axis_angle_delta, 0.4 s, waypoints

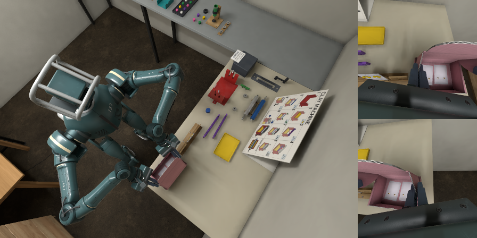R 520 -103 968, 63 13 -77, 21 -98 1, 4. L 529 69 971, 64 -10 -76, -22 -97 -5, 1. Base. Camera 664 -12 1949, -24 24 -94, 81 58 -6

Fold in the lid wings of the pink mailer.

right position: -0.5 0.9 -0.3; rotation: 0.98 -0.08 -0.16 12.4; gripper: 1.3
left position: -0.5 -0.7 -0.4; rotation: -0.24 -0.29 0.92 11.4; gripper: 0.0
base: 0.0 0.0 0.0
